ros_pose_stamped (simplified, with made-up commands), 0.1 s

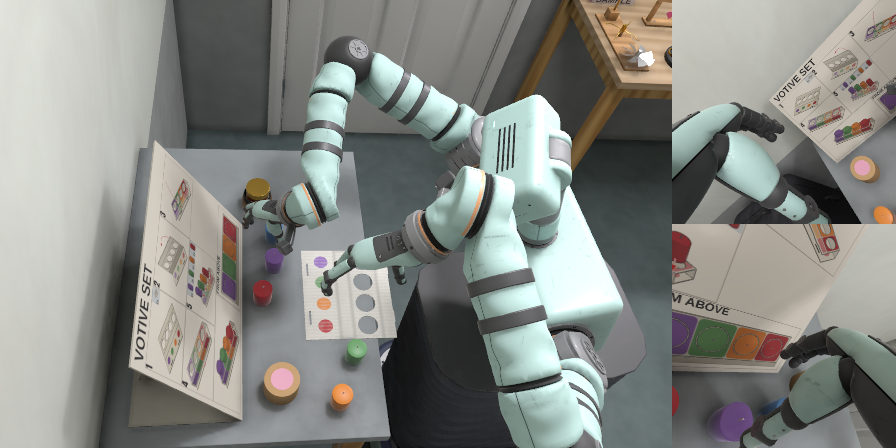R 538 -146 906, -2 0 -100, 70 -72 -2, 77, tips 13 -5 105, 20 84 105, 5 84 105. L 434 130 1194, 0 0 -100, -100 0 0, 81, tips 13 10 103, 18 -89 104, 3 -90 105. Camera 610 512 1881, -18 -56 -81, -98 14 12
right_pose: {position: {x: 0.5376, y: -0.1464, z: 0.9062}, orientation: {x: -0.926, y: -0.377, z: 0.008, w: 0.005}}
right_gripper: {position: 0.0769}
right_thumb: {thumb_x: 0.0126, thumb_y: -0.0052, thumb_z: 0.1048}
right_index: {index_x: 0.0200, index_y: 0.0843, index_z: 0.1054}
right_middle: {middle_x: 0.0053, middle_y: 0.0842, middle_z: 0.1054}
left_pose: {position: {x: 0.4340, y: 0.1298, z: 1.1944}, orientation: {x: 0.708, y: -0.707, z: -0.001, w: 0.000}}
left_gripper: {position: 0.0806}
left_thumb: {thumb_x: 0.0127, thumb_y: 0.0103, thumb_z: 0.1033}
left_index: {index_x: 0.0178, index_y: -0.0890, index_z: 0.1043}
left_middle: {middle_x: 0.0034, middle_y: -0.0895, middle_z: 0.1052}

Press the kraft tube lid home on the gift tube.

right_pose: {position: {x: 0.5350, y: -0.0858, z: 0.9061}, orientation: {x: -0.875, y: -0.484, z: 0.004, w: 0.009}}
right_gripper: {position: 0.0768}
right_thumb: {thumb_x: 0.0127, thumb_y: -0.0052, thumb_z: 0.1049}
right_index: {index_x: 0.0200, index_y: 0.0847, index_z: 0.1054}
right_middle: {middle_x: 0.0052, middle_y: 0.0846, middle_z: 0.1054}
left_pose: {position: {x: 0.4338, y: 0.1300, z: 1.1937}, orientation: {x: 0.707, y: -0.707, z: -0.002, w: 0.000}}
